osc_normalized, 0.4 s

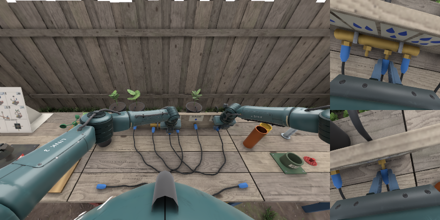R 575 -338 50, 28 -1 -96, 0 -100 1, 18. L 550 -29 50, 28 1 -96, -1 -100 -2, 18. Base. Head 0 41. Camera 113 0 609, 75 0 -66, 0 -100 0

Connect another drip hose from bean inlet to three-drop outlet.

[0.028, -0.004, 0.005, 0.000, 0.000, 0.000, 1.00, 0.023, -0.001, 0.000, 0.000, 0.000, 0.000, 1.00, 0.000, 0.000, 0.000, 0.000, 0.000]
